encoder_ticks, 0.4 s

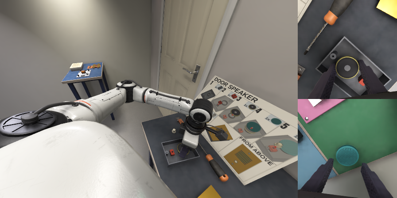R joints 88 86 -100 74 81 -69 52, 408 -690 49, 13 -22 -97, 87 49 0, 69. L joints 69 34 -79 110 74 -95 4, 403 115 32, 0 0 -100, -94 -35 0, 55. Torso joints 378. Base. Camera 128 63 517, 53 58 -62, 73 -68 0
3049,3026,915,2886,2974,1263,2635,69,2835,2432,1153,3299,2889,963,2097,55,378,0,0,2048

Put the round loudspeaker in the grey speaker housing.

3038,3032,914,2887,2987,1286,2576,86,2834,2432,1152,3299,2888,964,2097,52,378,0,0,2048
